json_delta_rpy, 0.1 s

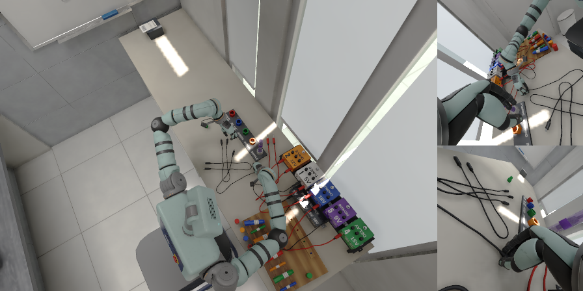R 529 151 13, 0 0 -100, 24 97 0, 10, tips 12 27 105, 18 50 106, 3 50 106. L 468 324 223, -1 0 -100, -43 90 0, 19, tips 13 -24 104, 18 -55 106, 4 -55 105. Base. Camera 186 -268 1509, 15 40 -90, 86 -50 -8

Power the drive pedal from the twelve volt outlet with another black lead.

{"right": {"grip": 0.00, "thumb": {"thumb_x": 0.0, "thumb_y": 0.9, "thumb_z": 0.2}, "index": {"index_x": 0.9, "index_y": -2.5, "index_z": -0.7}}}
